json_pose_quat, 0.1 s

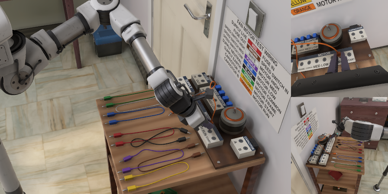R 726 -351 899, 61 -20 -77, -30 -95 0, 10. Base. Camera 80 -944 1802, 41 61 -68, 83 -56 -1
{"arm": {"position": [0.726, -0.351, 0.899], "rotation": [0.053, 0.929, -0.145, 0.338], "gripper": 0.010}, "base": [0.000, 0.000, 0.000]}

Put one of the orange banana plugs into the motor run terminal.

{"arm": {"position": [0.726, -0.351, 0.893], "gripper": 0.000}}
